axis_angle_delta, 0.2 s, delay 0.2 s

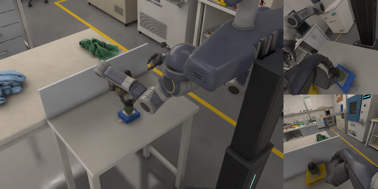R 605 -104 173, 42 58 -70, 81 -59 0, 29, tips 15 16 124, 15 77 125, 7 44 74, -10 40 66, -22 39 59. L 498 126 108, 1 0 -100, 46 89 0, 25, tips 18 -26 124, 23 -67 125, 7 -66 125, -10 -42 56, -22 -41 51. Base. Camera -431 804 1119, 59 -49 -64, -64 -77 0

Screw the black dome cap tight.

right position: 0.0 -0.1 0.0; rotation: 0.96 0.02 0.28 0.1; gripper: 2.9; thumb: 0.0 0.0 0.0; index: 0.0 0.0 0.0; middle: 0.0 0.0 0.0; ring: 0.0 0.0 0.0; little: 0.0 0.0 0.0
left position: -0.1 0.0 0.0; rotation: -0.01 0.01 -1.00 25.9; gripper: 1.0; thumb: -0.2 -3.7 -1.7; index: -0.2 1.9 -0.6; middle: -0.1 1.5 -0.6; ring: 0.0 0.0 0.0; little: 0.0 0.0 0.0
base: 0.0 0.0 0.0
